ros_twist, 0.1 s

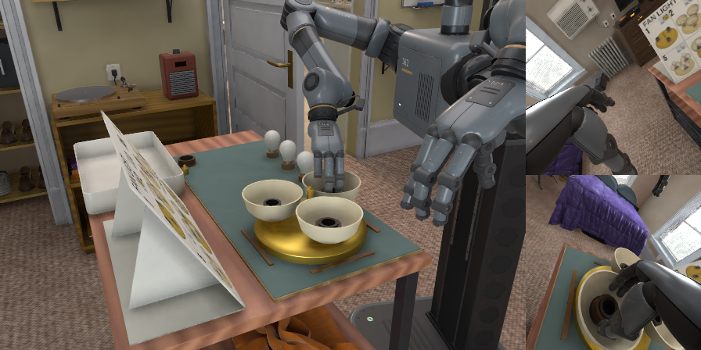R 375 149 92, 1 5 -100, 17 98 5, 53, tips 17 12 124, 27 81 125, 6 81 125, -13 40 67. L 352 571 277, 0 0 -100, -94 -35 1, 96, tips 17 13 122, 29 -106 123, 6 -107 125, -18 -107 121. Camera 630 1012 518, -11 -90 -41, -99 13 -3

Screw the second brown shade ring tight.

right_twist: {linear: {x: 0.012, y: 0.003, z: 0.000}, angular: {x: 0.01, y: 0.04, z: 0.89}}
right_gripper: {position: 0.053}
right_thumb: {thumb_x: 0.000, thumb_y: 0.000, thumb_z: 0.000}
right_index: {index_x: 0.000, index_y: 0.000, index_z: 0.000}
right_middle: {middle_x: 0.000, middle_y: 0.000, middle_z: 0.000}
right_ring: {ring_x: 0.000, ring_y: 0.000, ring_z: 0.000}
left_twist: {linear: {x: 0.000, y: 0.000, z: 0.000}, angular: {x: 0.00, y: 0.00, z: 0.00}}
left_gripper: {position: 0.096}
left_thumb: {thumb_x: 0.000, thumb_y: 0.000, thumb_z: 0.000}
left_index: {index_x: 0.000, index_y: 0.000, index_z: 0.000}
left_middle: {middle_x: 0.000, middle_y: 0.000, middle_z: 0.000}
left_ring: {ring_x: 0.000, ring_y: 0.000, ring_z: 0.000}
